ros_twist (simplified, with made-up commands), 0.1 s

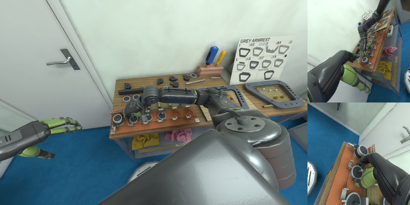R 392 -83 33, -1 0 -100, 59 81 -1, 42, tips 15 19 124, 24 76 126, 6 76 125, -10 43 56, -22 42 51. L 335 171 196, 10 -29 -95, -33 89 -31, 96, tips 15 12 123, 21 -106 124, 4 -106 125, -13 -107 122, -28 -104 102. Base. Head -30 52. Camera 86 -37 554, 53 -31 -79, -50 -87 0

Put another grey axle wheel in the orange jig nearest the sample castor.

right_twist: {linear: {x: 0.000, y: 0.000, z: 0.000}, angular: {x: 0.00, y: 0.00, z: 0.00}}
right_gripper: {position: 0.043}
right_thumb: {thumb_x: -0.005, thumb_y: -0.063, thumb_z: 0.010}
right_index: {index_x: 0.002, index_y: 0.037, index_z: 0.006}
right_middle: {middle_x: 0.000, middle_y: 0.036, middle_z: 0.006}
right_ring: {ring_x: 0.000, ring_y: 0.000, ring_z: 0.000}
right_little: {little_x: 0.000, little_y: 0.000, little_z: 0.000}
left_twist: {linear: {x: 0.000, y: 0.000, z: 0.000}, angular: {x: 0.00, y: 0.00, z: 0.00}}
left_gripper: {position: 0.096}
left_thumb: {thumb_x: 0.000, thumb_y: 0.000, thumb_z: 0.000}
left_index: {index_x: 0.000, index_y: 0.000, index_z: 0.000}
left_middle: {middle_x: 0.000, middle_y: 0.000, middle_z: 0.000}
left_ring: {ring_x: 0.000, ring_y: 0.000, ring_z: 0.000}
left_little: {little_x: 0.000, little_y: 0.000, little_z: 0.000}
cmd_vel: {linear: {x: 0.000, y: 0.000}, angular: {z: 0.00}}
head: {pan: 0.00, tilt: 0.00}
